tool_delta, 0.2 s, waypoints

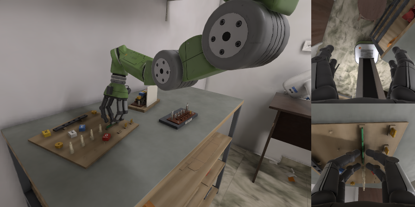R -158 320 596, -12 96 -27, 90 0 -43, 10, tips 19 -13 146, 18 13 147, -18 14 147, -18 -13 146. L -255 166 66, 0 100 0, 16 0 99, 126, tips 18 74 147, 18 -74 147, -18 -74 147, -18 74 147. Base. Camera 357, 2 37 93, 100 -6 0

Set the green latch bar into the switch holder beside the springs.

R500500500500500500499t500501500i500499500m500499500r500500500 L500500500500500500500 B500500500
